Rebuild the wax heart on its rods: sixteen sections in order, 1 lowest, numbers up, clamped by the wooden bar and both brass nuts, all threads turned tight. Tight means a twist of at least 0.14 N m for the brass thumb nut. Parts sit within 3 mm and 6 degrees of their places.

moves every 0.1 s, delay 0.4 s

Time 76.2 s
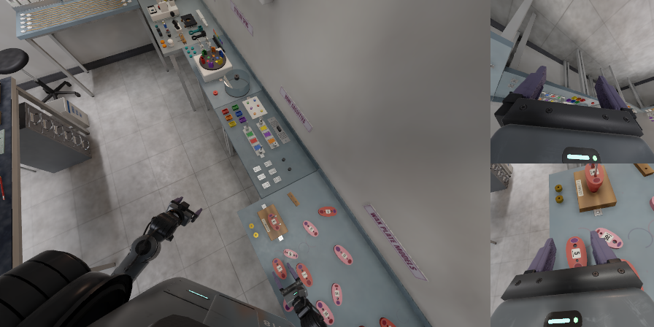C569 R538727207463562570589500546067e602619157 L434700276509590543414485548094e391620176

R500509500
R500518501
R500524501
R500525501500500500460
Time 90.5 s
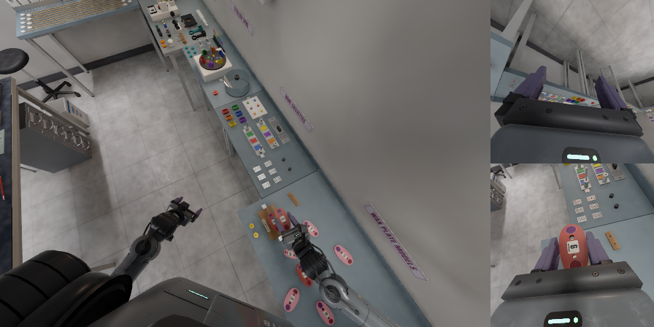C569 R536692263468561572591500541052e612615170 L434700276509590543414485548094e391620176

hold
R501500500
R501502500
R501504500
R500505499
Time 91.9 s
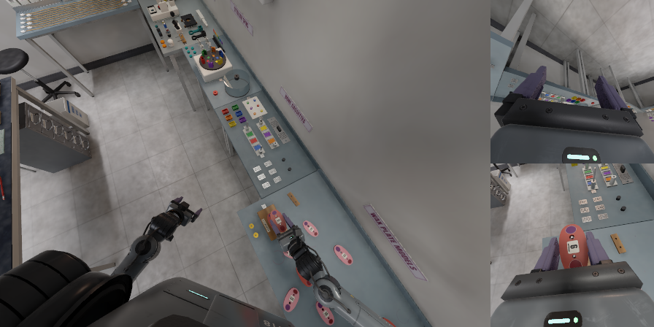C569 R533697262466558574590496544052e609619170 L434700276509590543414485548094e391620176

R500506499
R501506499498500501500
R501506499495500502500
R501504500495500501500
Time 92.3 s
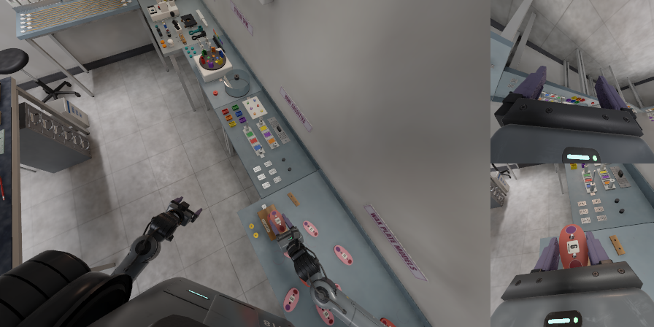C569 R532699261467556576589493544052e607620169 L434700276509590543414485548094e391620176

hold
hold
R501511500498500501500
R501523500496500502500
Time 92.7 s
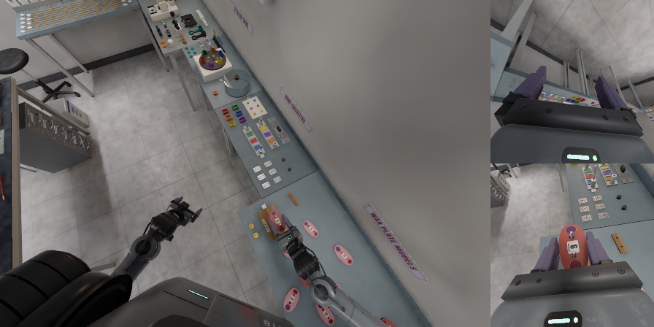C569 R533701262466558574590496544052e607621170 L434700276509590543414485548094e391620176

R500531500496500501500
R500533500
R500533500
R500530500
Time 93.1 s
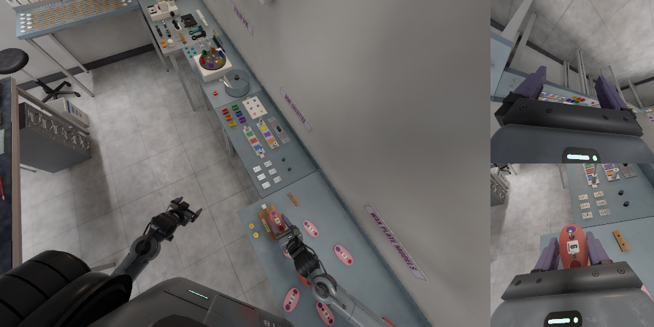C569 R533703262466560573590498544052e607621171 L434700276509590543414485548094e391620176

R500523500
R500515500500500500515
R500507500
hold
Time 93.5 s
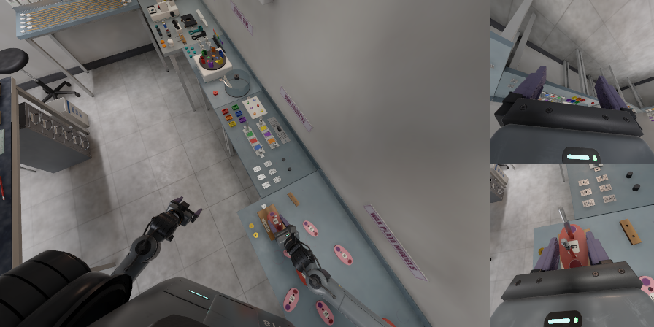C569 R533718262465562570590500545052e601627174 L434700276509590543414485548094e391620176

hold
hold
hold
R505495490500500500506
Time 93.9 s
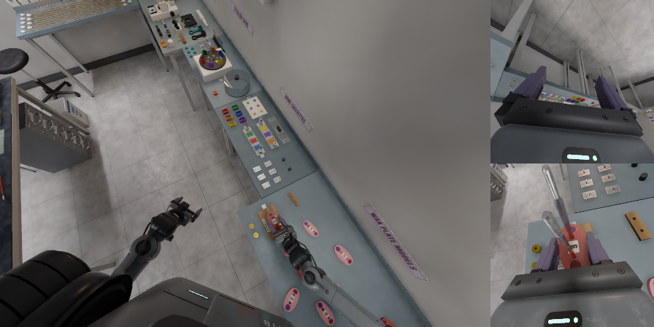C569 R533725262465562570589500545056e598630175 L434700276509590543414485548094e391620176

R511489479
R518485467
R521483459
R525487453
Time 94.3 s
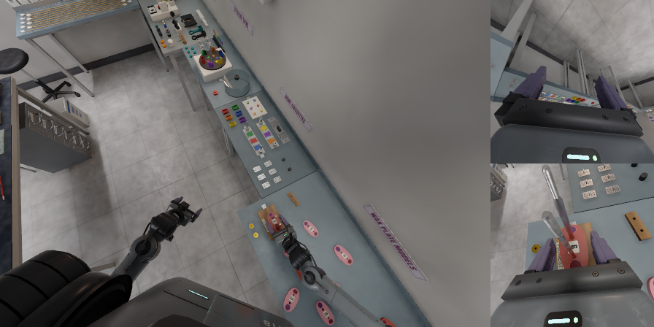C569 R533724262465561571590500545072e598630175 L434700276509590543414485548094e391620176

R528493450
R530500449500499500500
R532505449
R532510450
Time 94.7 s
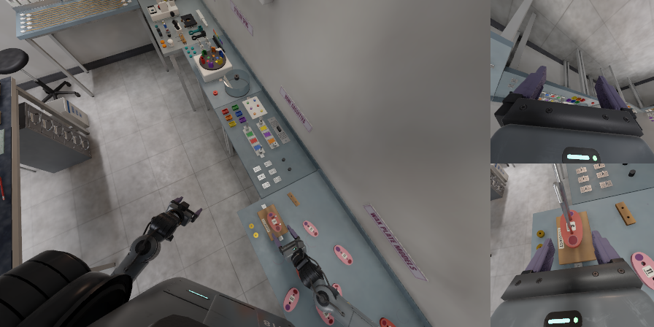C569 R541718246465562570590500545073e605621167 L434700276509590543414485548094e391620176

R530514451501499500500
R527517455
R524517461
R517513471
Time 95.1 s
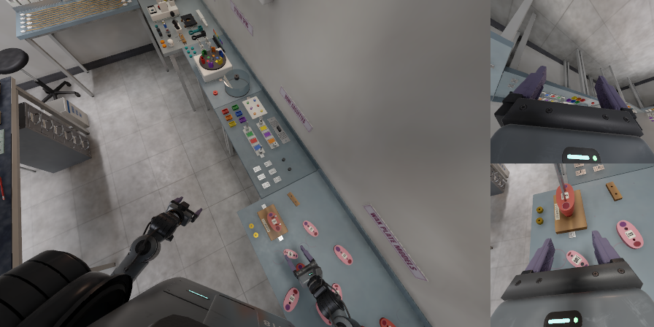C569 R555718224464562570589500545073e612610159 L434700276509590543414485548094e391620176

R511509481
R506505491
hold
hold
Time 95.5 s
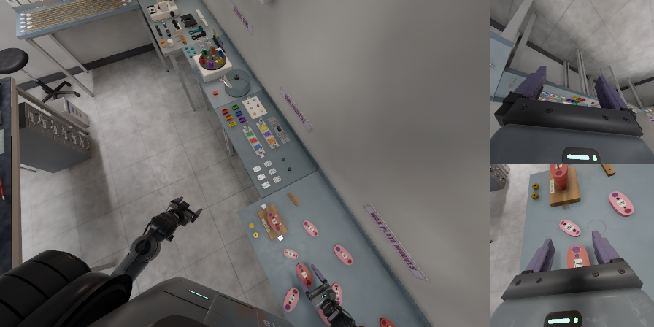C569 R566725205463561570589500546073e611608154 L434700276509590543414485548094e391620176

R500500501499499500500
R500500500
R501500500500500500500
hold
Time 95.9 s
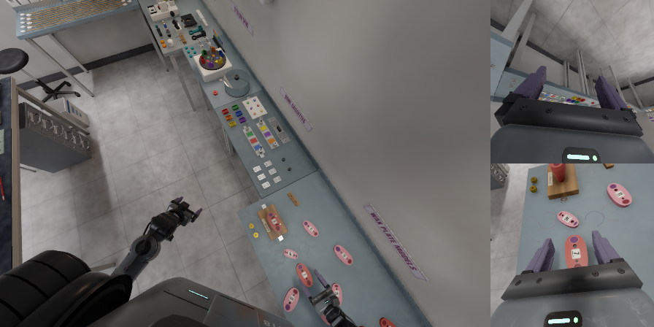C569 R568727201464561570589500546073e609609153 L434700276509590543414485548094e391620176

R499502500
R500509500
R500518500
R499524500
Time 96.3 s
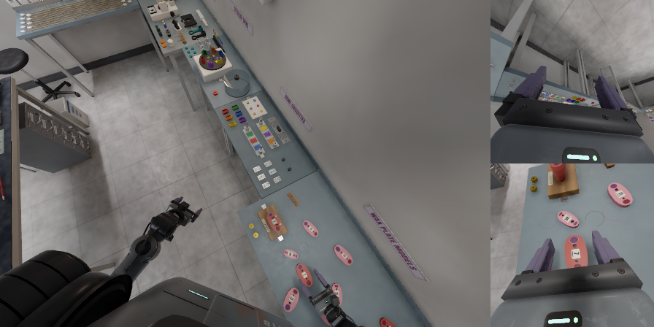C569 R569727201463562569588500547073e610609153 L434700276509590543414485548094e391620176

R499526500500500500460
R499521500500500500460
R500515500500500500460
R501508500
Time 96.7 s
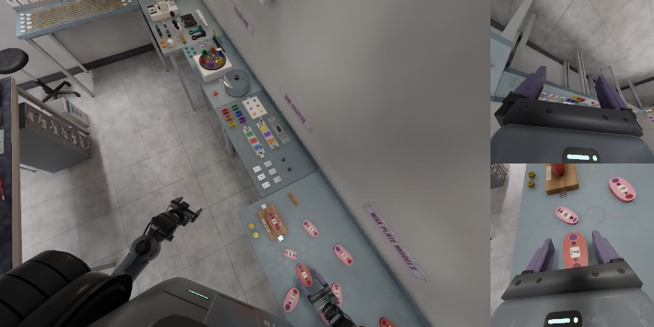C569 R569732201463562570588500547073e607612153 L434700276509590543414485548094e391620176

hold
R498501500499500500460
R499501500499500500490
R499501500500500500490
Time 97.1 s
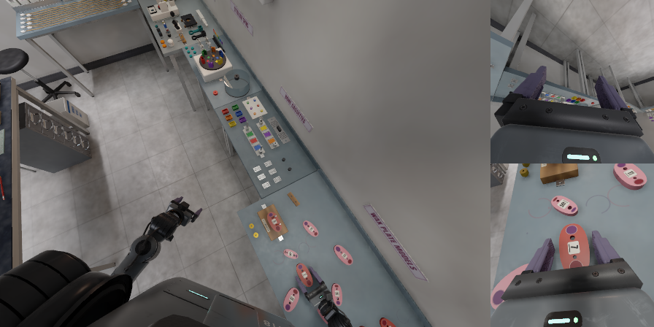C569 R569740201463561570588500547066e600620154 L434700276509590543414485548094e391620176

R499501500500500500490
hold
hold
hold
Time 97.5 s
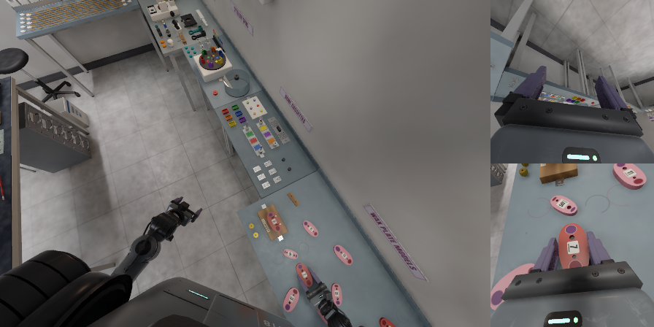C569 R568740201463561570588500547055e600620154 L434700276509590543414485548094e391620176

hold
R499490501
R498477502
R497464507
R493456514
R486453523
R482455531
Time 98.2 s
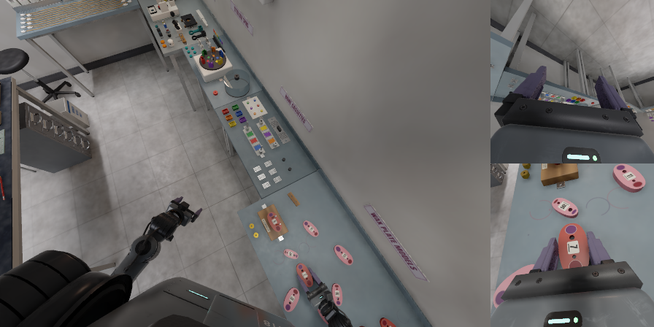C569 R568739201463561570588500547055e601619154 L434700276509590543414485548094e391620176

R479458536
R478461538
R477463539
R477464540
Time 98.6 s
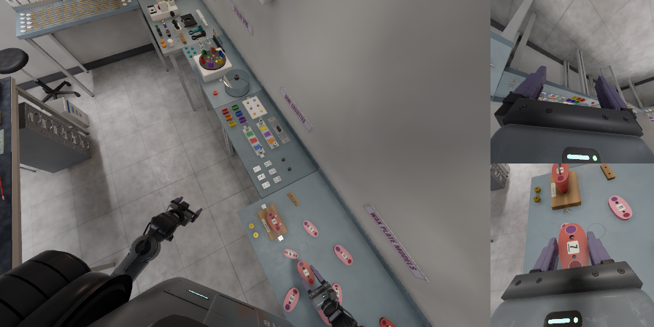C569 R564719209463562569588500547055e612605154 L434700276509590543414485548094e391620176

R476465541500501500500
R475468542
R473478544
R473490547
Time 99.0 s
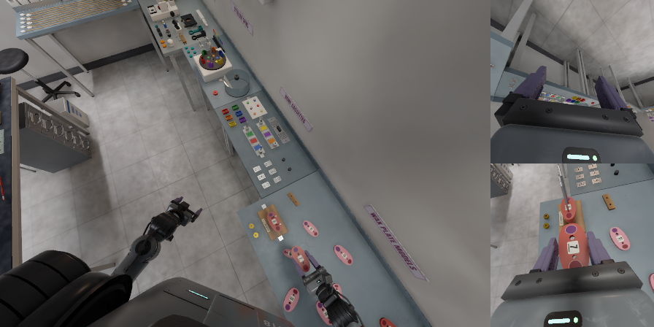C569 R554702226463562570588500547055e618597158 L434700276509590543414485548094e391620176

R473501545
R477507540
R483508529
R489506519
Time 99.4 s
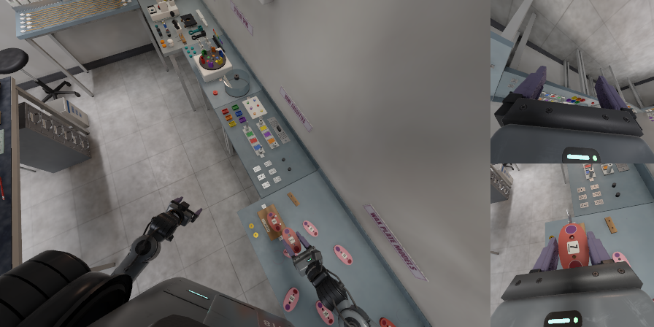C569 R543690245464562570589500546055e618600162 L434700276509590543414485548094e391620176

R495503509
hold
hold
hold
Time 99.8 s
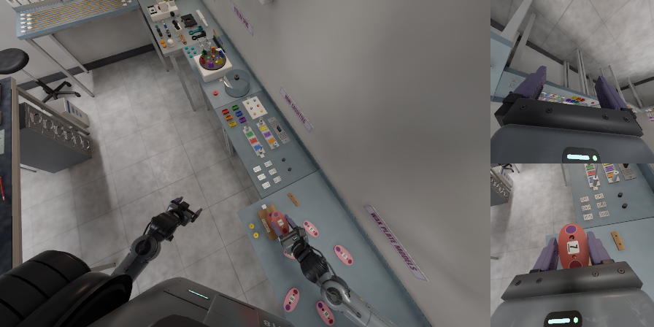C569 R533693260464562570589500546055e612614168 L434700276509590543414485548094e391620176

R500500500
hold
R500502500
R500504500
R500505500
R500505500501501500500
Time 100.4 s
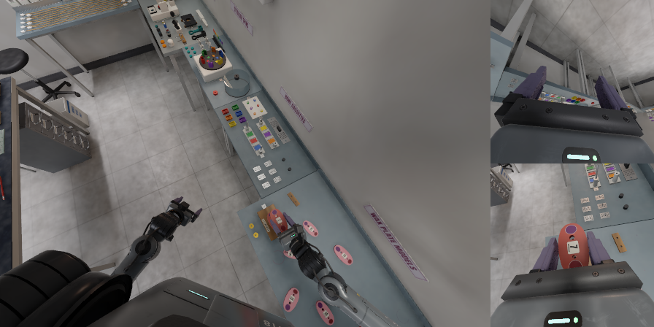C569 R533693262464562570589500546055e611616170 L434700276509590543414485548094e391620176

R500504499503501499500
R499504498504500499500
R500505499504500499500
R501505499504500498500
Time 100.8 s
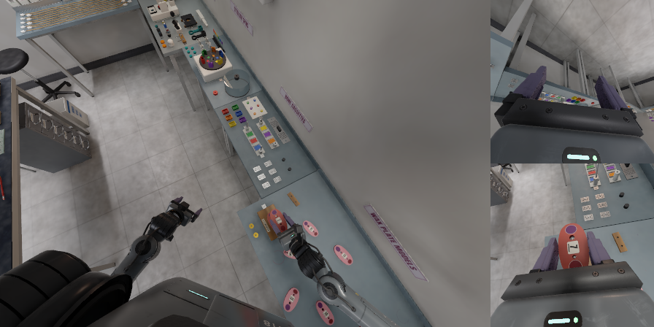C569 R533695262464562570589500546055e610617170 L434700276509590543414485548094e391620176

R500505498504500498500
R500505498503500499500
R500505498
R500506499
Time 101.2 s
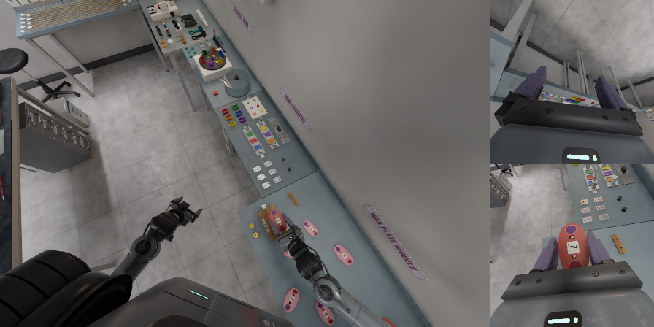C569 R532697262465558574589496545055e608619169 L434700276509590543414485548094e391620176

R500506499499500500500
R500505499498500500500
R501505499495500501500
R501505500495500502500
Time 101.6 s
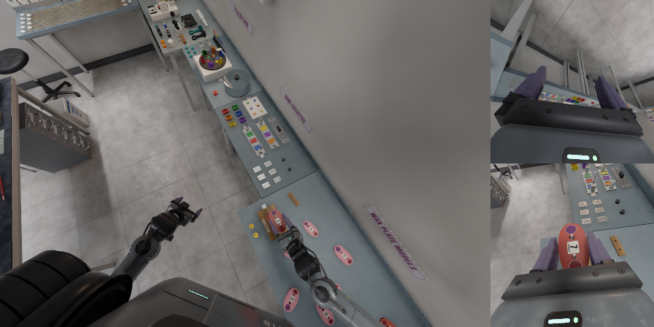C569 R532699262466555576589493545055e606620168 L434700276509590543414485548094e391620176

hold
hold
hold
R500510500497500500500
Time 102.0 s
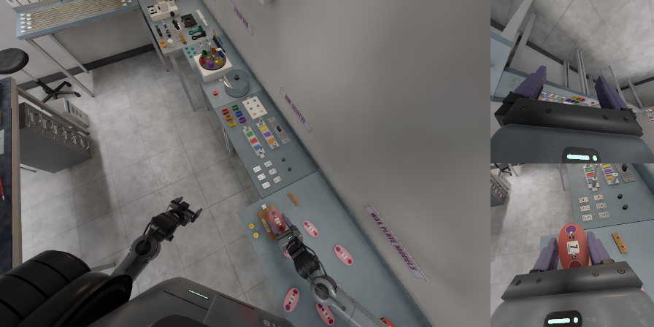C569 R532701262465558574589496545055e606621169 L434700276509590543414485548094e391620176

R500521500495500501500
R500528500
R500530500
R500529500
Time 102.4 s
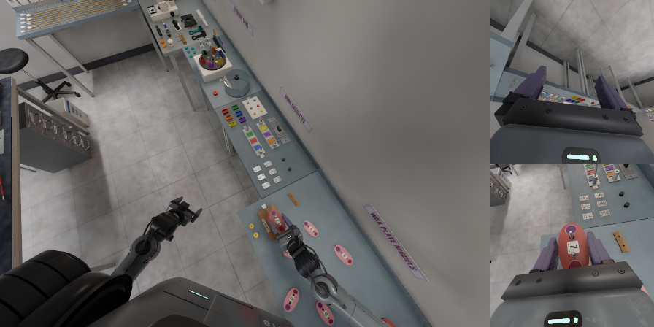C569 R532702262465559573589497545055e607621170 L434700276509590543414485548094e391620176

R500526500
R500520500
R500513500500500500514
R501507500
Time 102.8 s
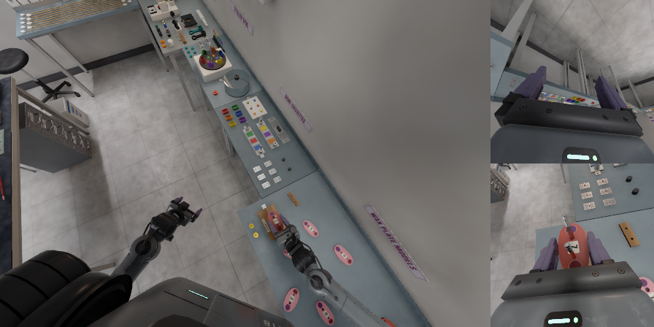C569 R532715262464561570589500545055e603625172 L434700276509590543414485548094e391620176

hold
hold
hold
hold
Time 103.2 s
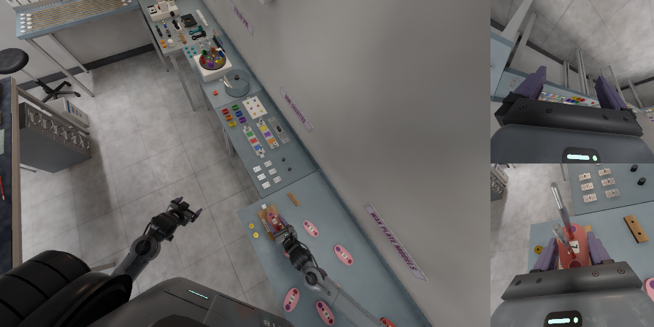C569 R532722262464561570589500545055e598629174 L434700276509590543414485548094e391620176

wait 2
R505495490
R510489480
R515486470
R516483468
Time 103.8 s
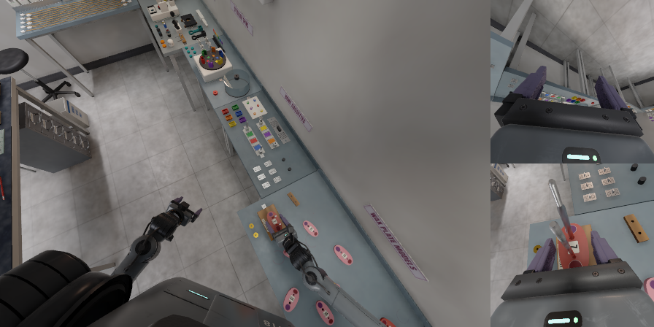C569 R533723262464561570589500545069e598629174 L434700276509590543414485548094e391620176

R514485472
R510490481
R504495491
hold
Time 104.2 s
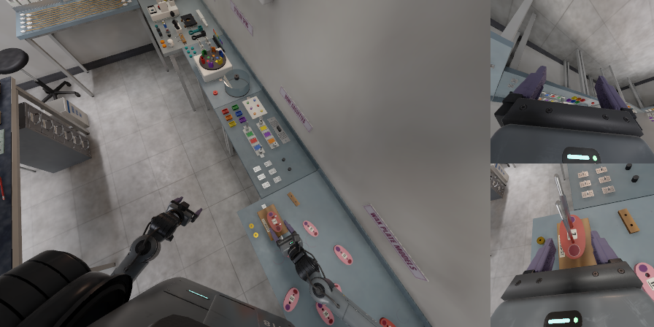C569 R537719254464562570589500545069e603624169 L434700276509590543414485548094e391620176

hold
hold
B499499499
B495494494
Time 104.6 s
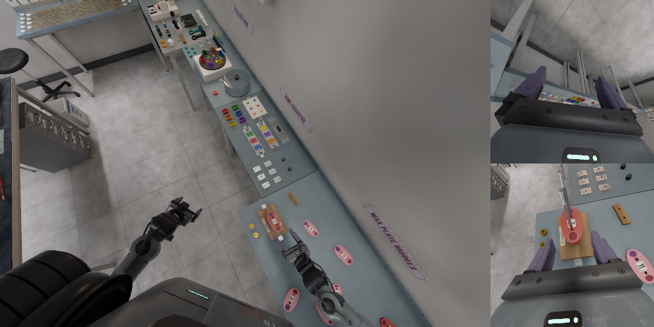C569 R541714245464561570589500545069e608617164 L434700276509590543414485548094e391620176

B487484485
B478473475
B471465466
B465459460
B462456457
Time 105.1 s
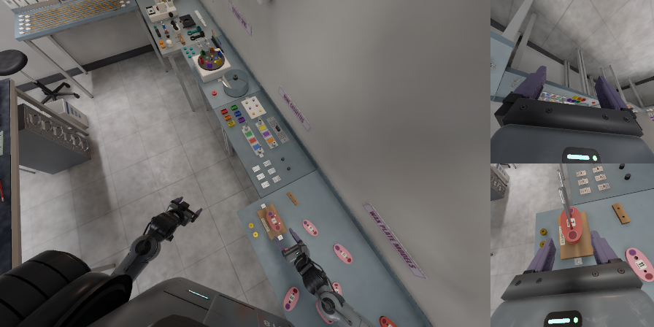C569 R541714245465561571589500545069e608617164 L435700276509590543414485549094e391620175

B462455456
B464458459
B469464464
B476472472
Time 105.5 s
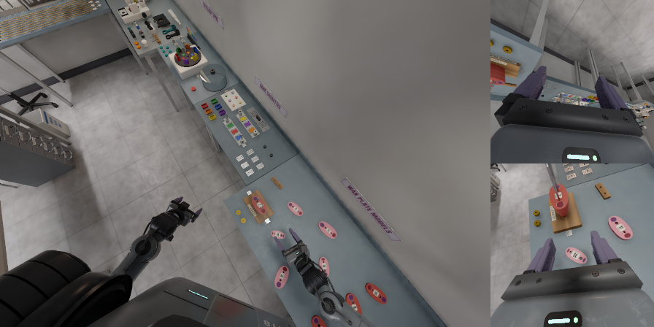C568 R544719244466561571590500543069e608622166 L437705278510590543415485550094e391625179

B485482482
B494492492
hold
hold
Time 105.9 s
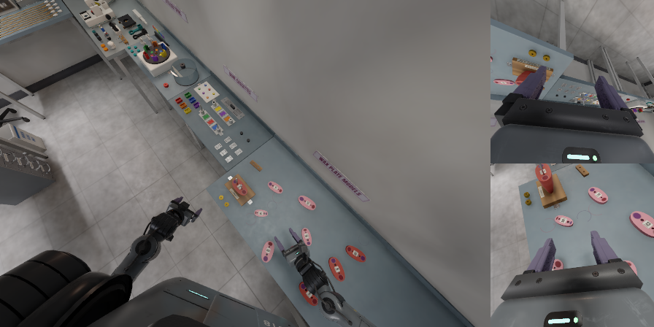C569 R545718242466562571590500543069e609621162 L439704275510590543415486550094e393624177

R500500500
hold
hold
hold
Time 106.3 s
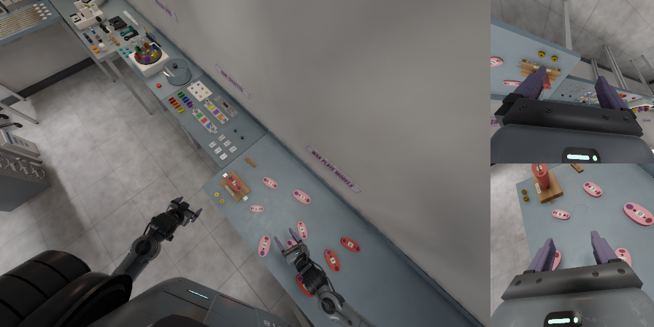C569 R541721244465561571590500544069e607625161 L434707276509590543414485549094e390628175

R510501495500501500506
R523502490
R536503484500501500500
R545504480500502500500
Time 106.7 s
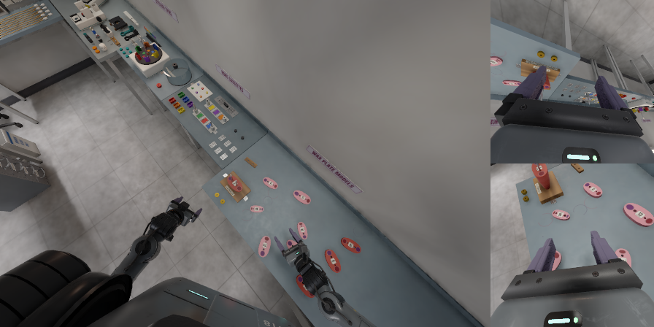C569 R541721243465561571590500544069e607625161 L434707275510590543414485549094e390628175

R551505476500503500500
R554506475500503500500
R553508476500503500500
R553510477500503500500
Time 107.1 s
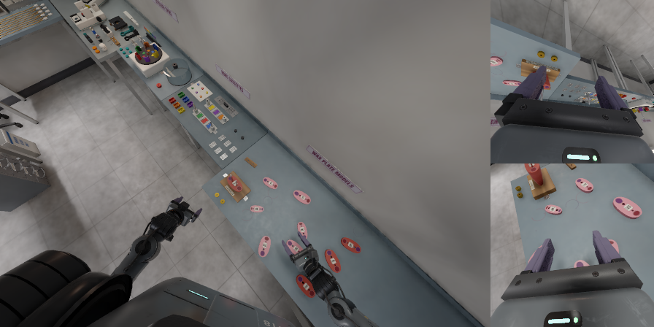C569 R553722238466561571590500543075e610620160 L434707275510590543414485549094e390628175

R553513476500503500500
R552515477500503500500
R548516479500503500500
R542515482
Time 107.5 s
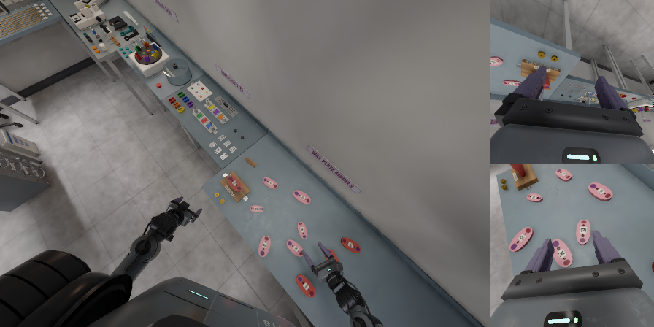C569 R576725227470561573592500539075e614612157 L434707275510590543414485549094e390628175

R532511487500502499500
R521508491
R510504495
R503501499
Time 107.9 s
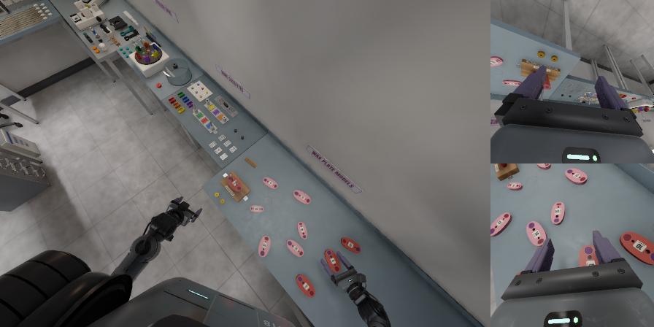C569 R598732217472561574594500535075e614612155 L434707275510590543414485549094e390628175

hold
hold
hold
hold
